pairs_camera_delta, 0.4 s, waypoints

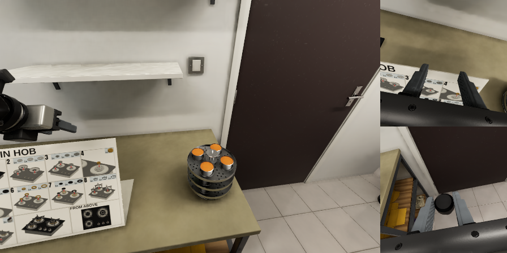R 578 152 384, -13 3 99, 99 -9 13, 32. L -365 8 394, -10 24 97, 99 -7 12, 53. Base. Camera 543, 0 -85 -53

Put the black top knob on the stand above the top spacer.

R: position x=-157 y=-34 z=+37 rotation rx=+0.0 ry=-18.6 rz=-11.2 grip=-32 | base forward=+0 left=+0 turn_left=+0.0
